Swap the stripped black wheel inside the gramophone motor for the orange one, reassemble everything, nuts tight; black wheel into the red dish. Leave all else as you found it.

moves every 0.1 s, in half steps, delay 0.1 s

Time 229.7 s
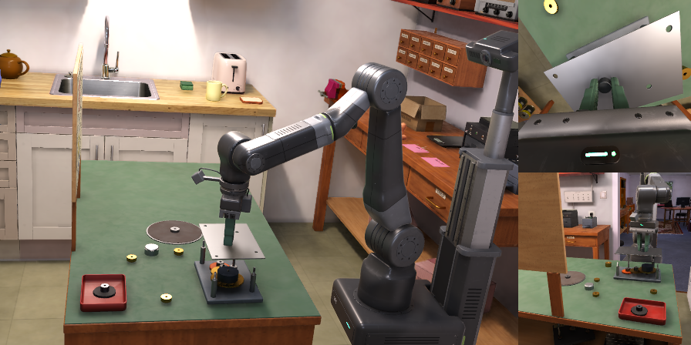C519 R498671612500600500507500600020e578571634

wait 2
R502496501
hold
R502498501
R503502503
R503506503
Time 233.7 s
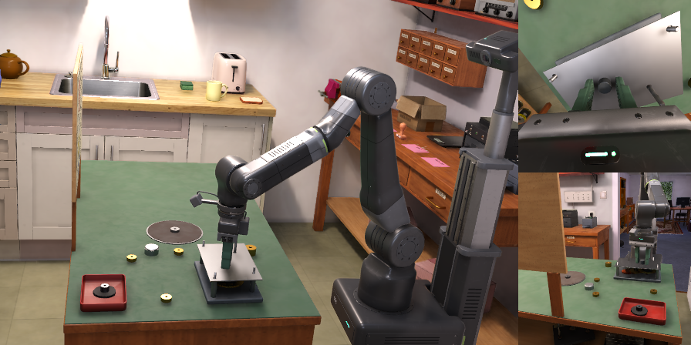C519 R498686613500600500507500600035e572574631

R492458493500484500500
R481468486500468500500
R464480477500444500500
R453492469500426500500
R447504464500418500500
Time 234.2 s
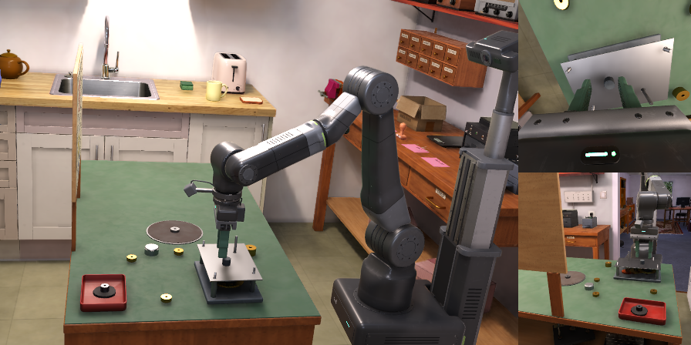C519 R493677610500600500481500598043e572574631

R445510463500414500500
R445516463499412502500
R447520464499412502500
R447526464500414500500
R447534464500414500500
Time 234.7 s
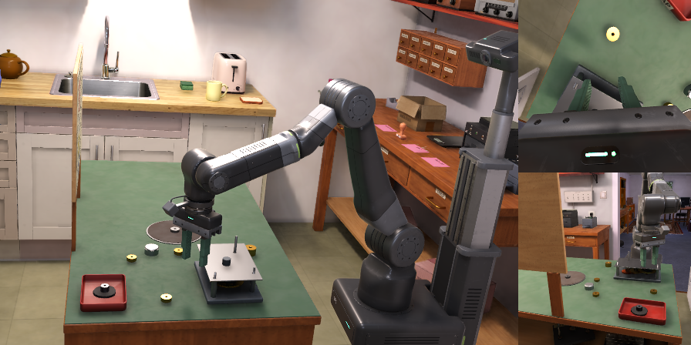C519 R478680599500600500415500553043e558582623

R452546466499422502500
R460552473499434502500
R473548482500456503500
R488538492500478503500
R498520499499492502500
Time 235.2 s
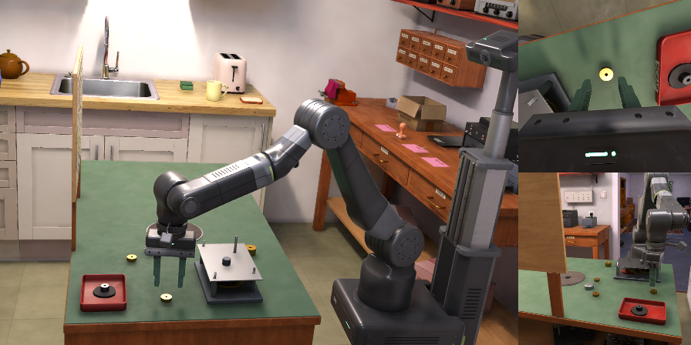C519 R465693591500600500400500490043e545593615

hold
R502498501500500500500
hold
R502500501
R503512503
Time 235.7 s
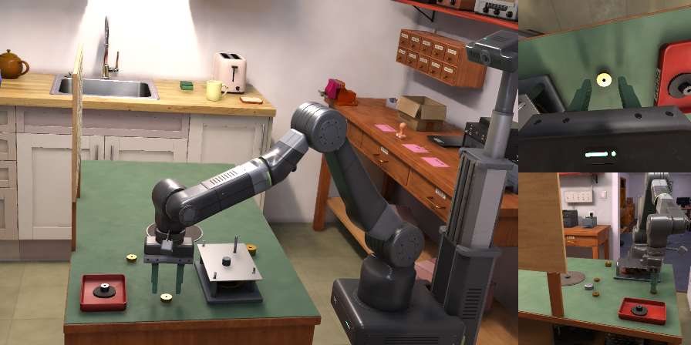C519 R465696590500600500401500486043e544594614

R503524503
R502526501
R502520501
hold
R502500501
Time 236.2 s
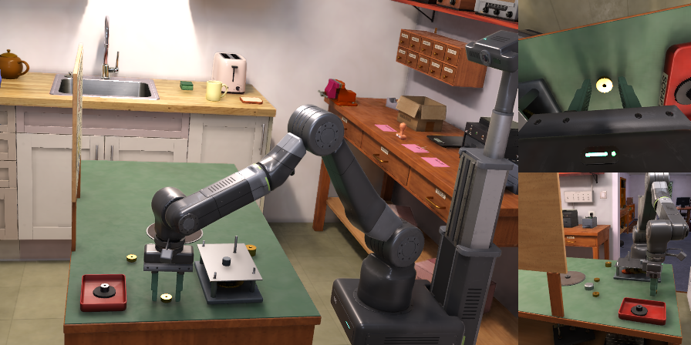C519 R465701590500600500401500486043e542596613

R502498501500500500467
hold
hold
hold
hold
hold
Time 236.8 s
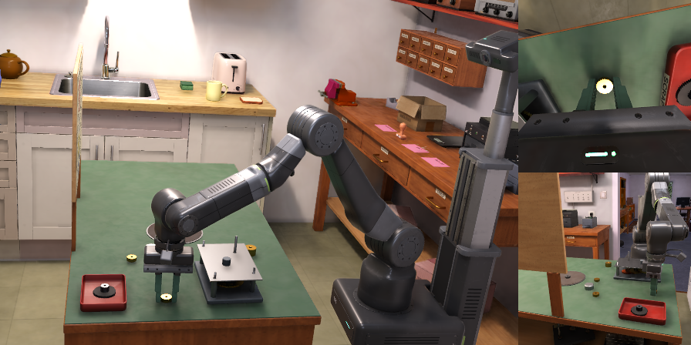C519 R465702590500600500401500486024e542596613

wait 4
R502496501
hold
hold
hold
R503486503
R503474503499498502500
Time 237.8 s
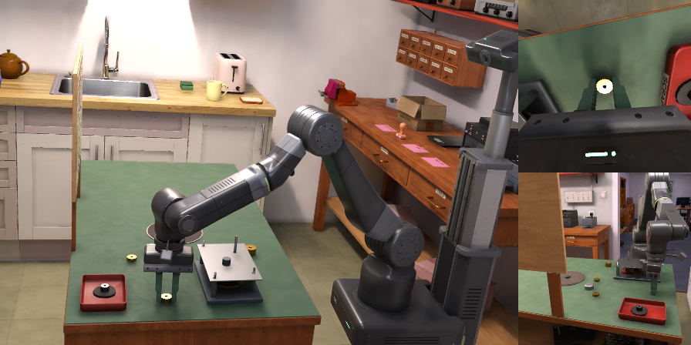C519 R465701590500600500401500486024e542596613

R509464502499486502500
R519460503500468500500
R530454505500448500500
R539454507500430500500
R543456508501422498500
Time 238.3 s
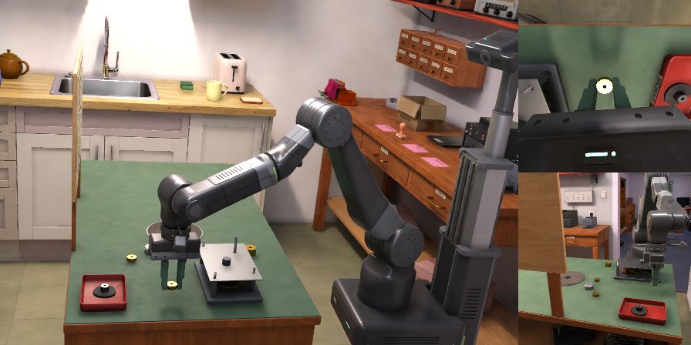C519 R469692591500600500407499463024e548590616

R546460508501420498500
R544464507500418500500
R544468507500418500500
R544472507500418500500
R544474507498418499500
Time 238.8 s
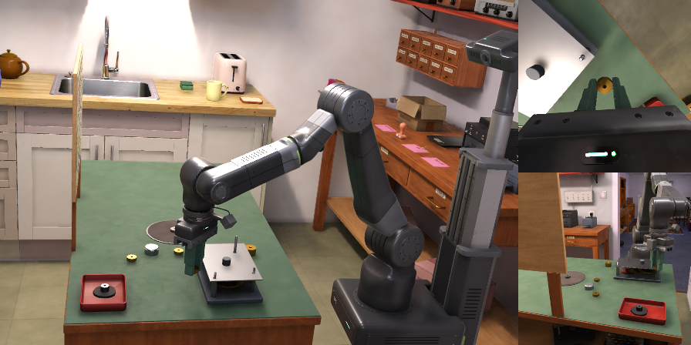C519 R481681593500600500459500409024e559582620

R544480507498422499500
R539488507500428500500
R530500505500446500500
R519508503500466500500
R509506502500484500500
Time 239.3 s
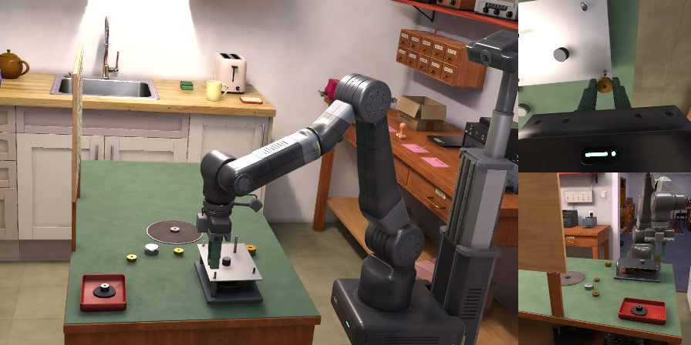C519 R491678594500600500526500404024e568577624

hold
hold
R502500501500500500500
R502504501
R502506501
R502508501
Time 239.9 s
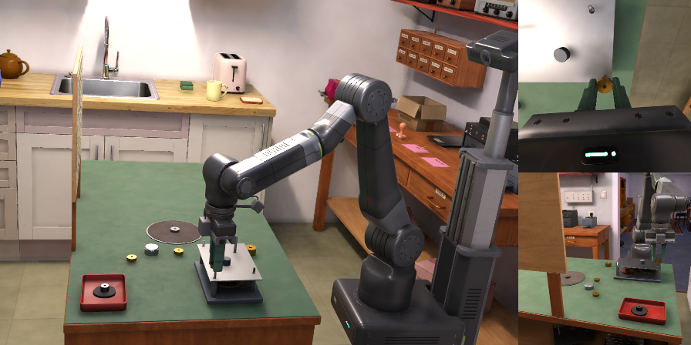C519 R492679594500600500533500406024e568577624

R502508501
R502508501
R502508501
R502510501
R502512501
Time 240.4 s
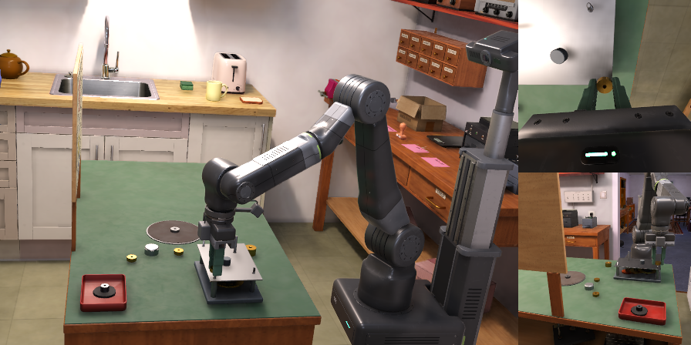C519 R492682594500600500533500406024e567577623

R502510501
R502508501
hold
hold
hold
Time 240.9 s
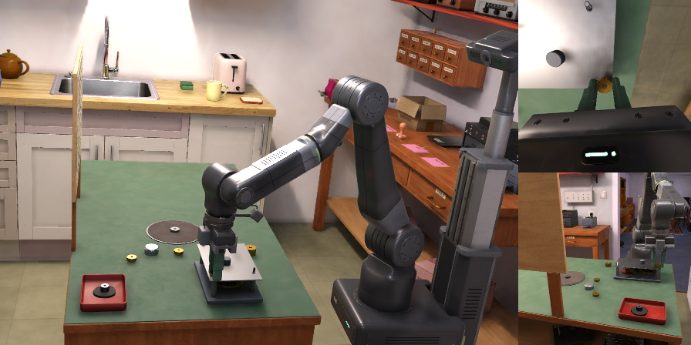C519 R492685594500600500533500406024e566578622

R502498501500546500500
R502498501500592500500
R502498501500606500500
R502498501500608500500
R502498501500608500500
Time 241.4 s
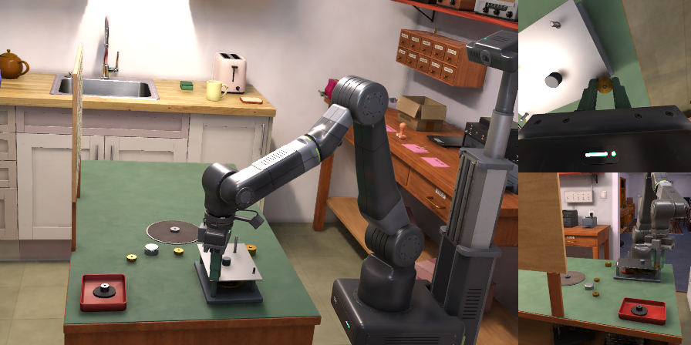C519 R492685594500600500479500402024e566578622

R502498501500608500500
R502498501500608500500
R502498501500608500500
R502498501500608500500
R502498501500608500500
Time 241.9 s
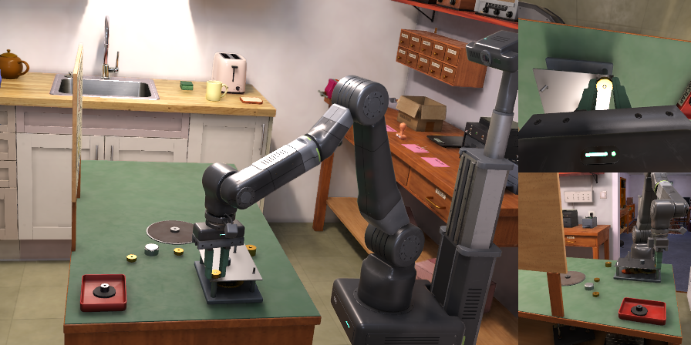C519 R492685594500600500405500468024e566578622

R500498500500610500500
R500498500500610500500
R500498500500608500500
R499498502500608500500
R499498502500608500500
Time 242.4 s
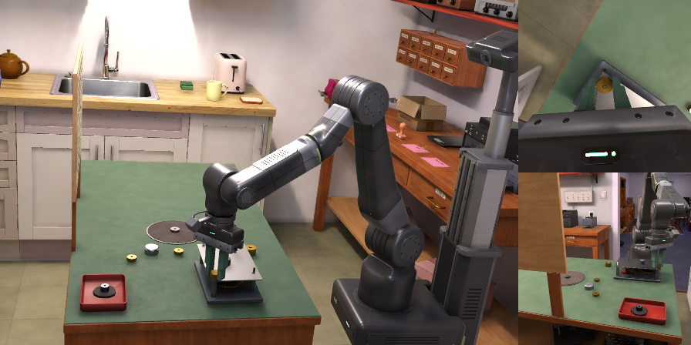C519 R492685594500600500425500566024e566578622

R499498502500608500500
R499498502500608500500
R499498502500608500500
R500498503500608500500
R500498503500608500500
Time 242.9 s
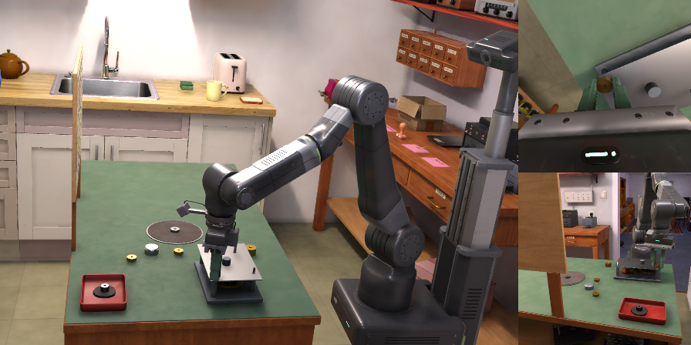C519 R492685594500600500519500598024e566578622

R500498503500608500500
R500498503500608500500
R500498503500610500500
R500498503500610500500
R500498503500608500500
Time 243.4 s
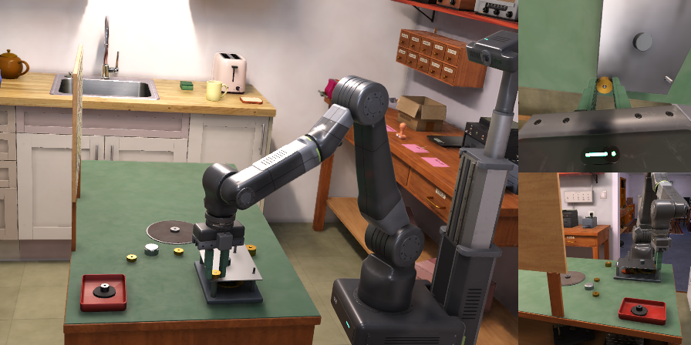C519 R492685594500600500594500533024e566578622

R500498503500608500500
R500498503500608500500
R500498503500600500510
R500498503500562500509
R500498503500522500500
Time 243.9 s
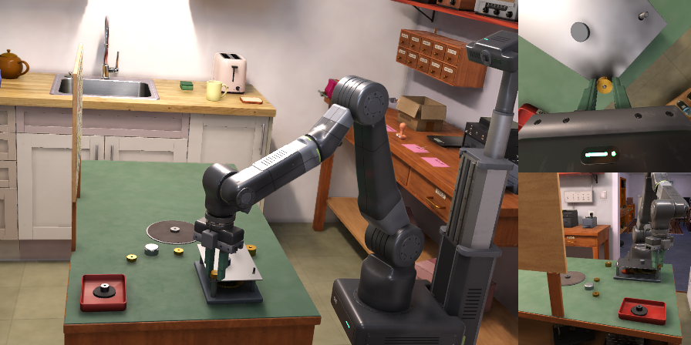C519 R492685594500600500578500438024e566578622

hold
R502500501500492500500
R503500500500454500500
R503498500500412500500
R502498501500394500500
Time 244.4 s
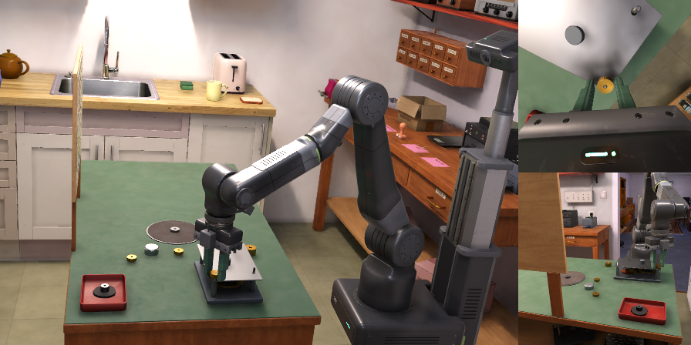C519 R492685594500600500581500442033e566578622

R503498503500392500500
R503498503500392500500
R502498501500392500500
R502498501500392500500
R502498501500392500500
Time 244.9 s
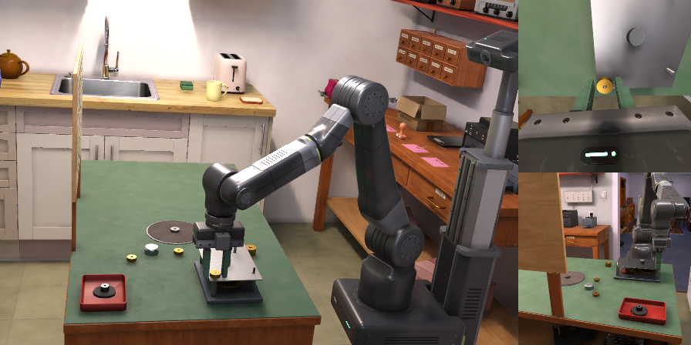C519 R492685594500600500592500540033e566578622

R502498501500392500500
R502498501500392500500
R502498501500392500500
R503498503500392500500
R503498503500392500500
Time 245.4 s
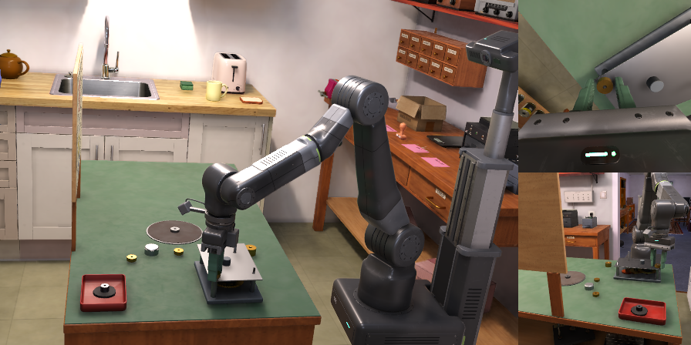C519 R492685594500600500512500599033e566578622

R502498501500392500500
R502498501500392500500
R502498501500392500500
R502498501500392500500
R502498501500392500500
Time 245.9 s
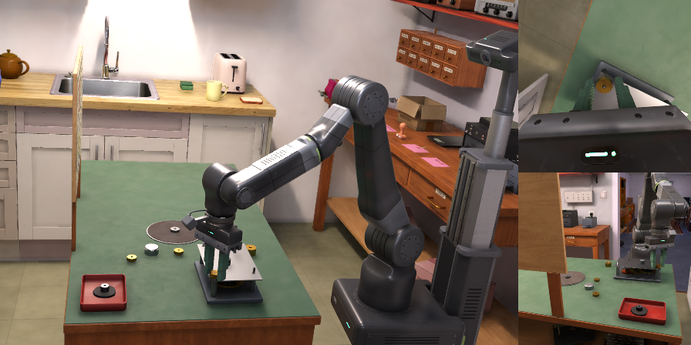C519 R492685594500600500421500561033e566578622

R503500503500392500500
R503500503500392500500
R502498501500392500500
R502498501499390502500
R503498500499390502500
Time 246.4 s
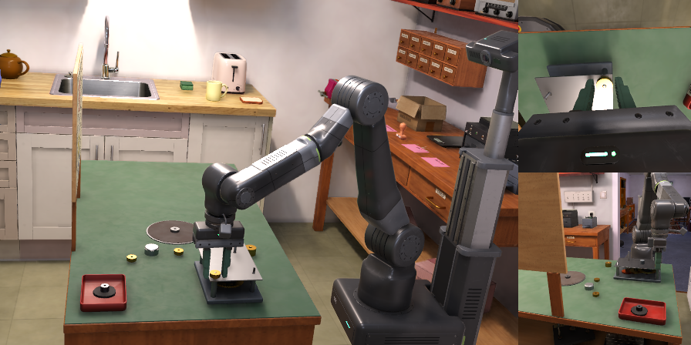C519 R492685594500600500407500463033e566578622

R503498500500392500500
R502498501500392500500
R502498501500392500500
R503498503500392500500
R502498501500400500500
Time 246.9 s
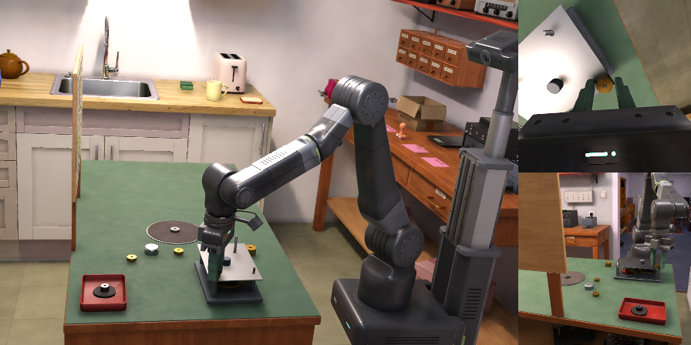C519 R492685594500600500486500401033e566578622

R502498501500438500500
hold
hold
R502498501499500502477
hold
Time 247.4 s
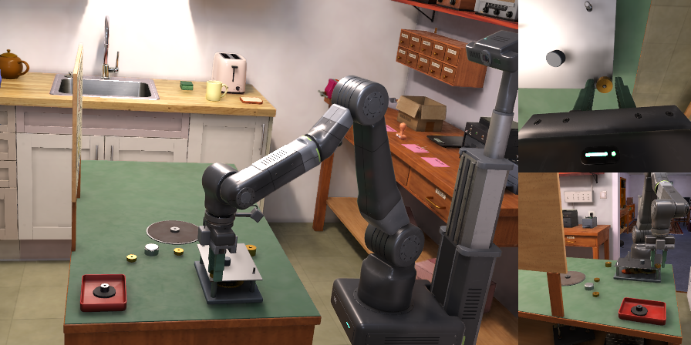C519 R492685594500600500533500406033e566578622

hold
hold
hold
hold
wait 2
R502498501500546500500
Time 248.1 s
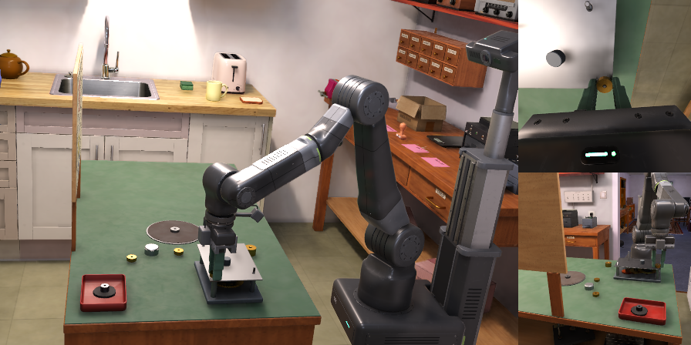C519 R492685594500600500534500406024e566578622

R502498501500592500500
R502498501500608500500
R502498501500608500500
R502498501500608500500
R502498501500608500500
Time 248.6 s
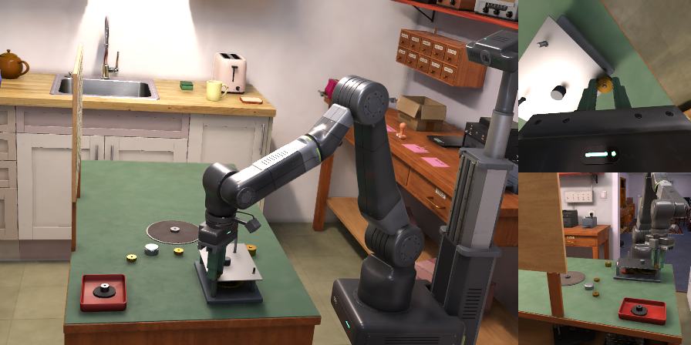C519 R492685594500600500450500413024e566578622

R502498501500608500500
R502498501500608500500
R502498501500608500500
R502498501500608500500
R502498501500608500500
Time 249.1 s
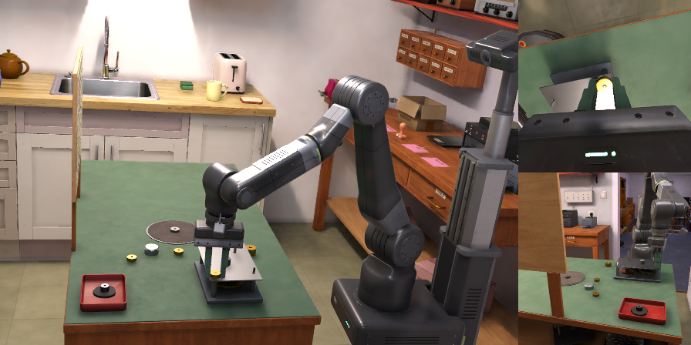C519 R492685594500600500400500499024e566578622

R502498501500608500500
R502498501500610500500
R502498501500610500500
R502498501500608500500
R502498501500608500500
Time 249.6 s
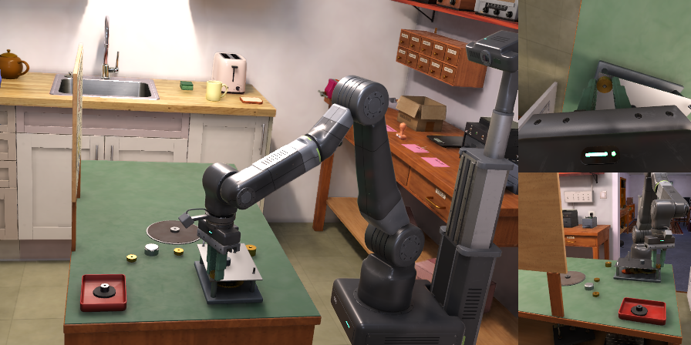C519 R492685594500600500449500586024e566578622

R502498501500608500500
R502500501500608500500
R502498501500608500500
R502498501500608500500
R502498501500608500500
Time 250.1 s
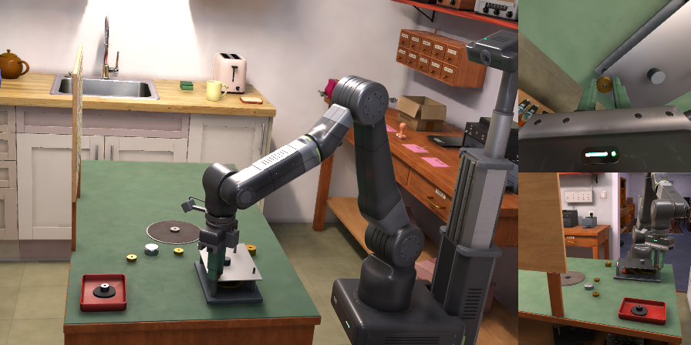C519 R492685594500600500548500588024e566578622

R502498501500608500500
R502498501500608500500
R502498501500608500500
R502498501500608500500
R502498501500608500500
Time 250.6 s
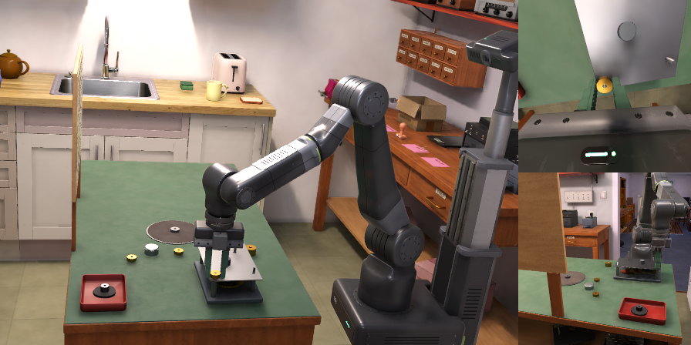C519 R492685594500600500600500503024e566578622

R502498501500610500500
R502498501500602500510
R502498501500562500509
hold
R502498501500502500500
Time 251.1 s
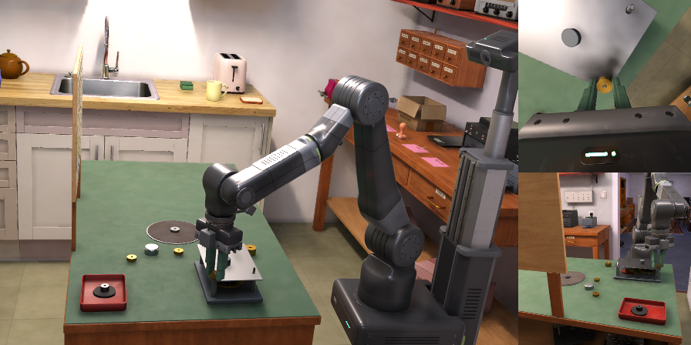C519 R492685594500600500572500431024e566578622

hold
hold
hold
hold
R503500503500492500500
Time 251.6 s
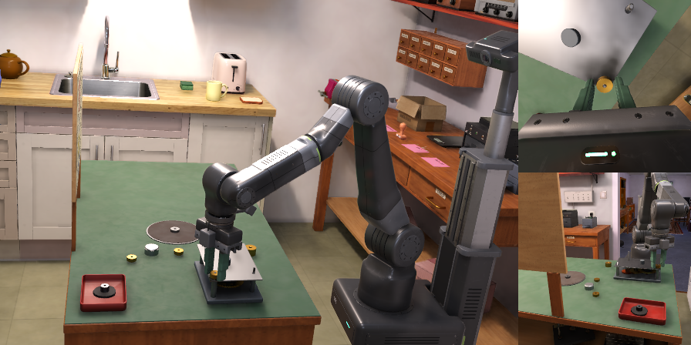C519 R492685594500600500572500431033e566578622

R503500503500454500500
R502498501500414500500
R502498501500396500500
R502498501500392500500
R502498501500392500500
